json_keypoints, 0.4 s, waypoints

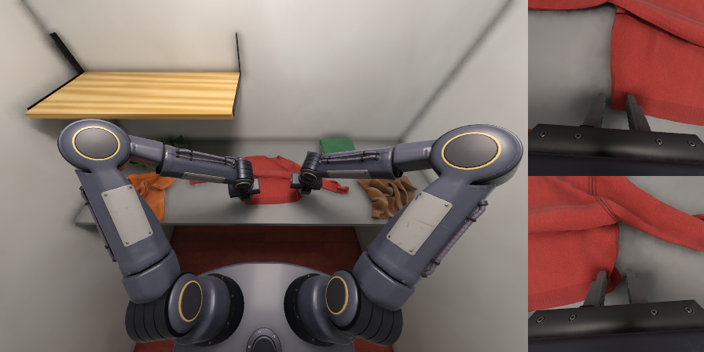R 459 -159 844, 26 -2 -97, -8 -100 0, 28. L 430 75 844, 25 4 -97, 18 -98 0, 31. Base. Head 0 52. Camera 48 -1 1469, 61 0 -79, 0 -100 0
{"right": {"points": [428.7, -156.2, 960.4, 461.3, -134.9, 844.4, 457.6, -182.6, 844.5]}, "left": {"points": [399.9, 69.7, 960.5, 434.5, 50.0, 844.5, 425.5, 99.7, 844.4]}, "base": [0.0, 0.0, 0.000], "head": [0.000, 0.908]}

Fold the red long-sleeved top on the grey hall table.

{"right": {"points": [429.9, -155.4, 932.6, 462.8, -134.3, 816.6, 458.9, -181.9, 816.7]}, "left": {"points": [400.5, 68.2, 933.4, 435.5, 48.7, 817.5, 426.0, 98.3, 817.3]}, "base": [0.0, 0.3, 0.000], "head": [0.002, 0.906]}
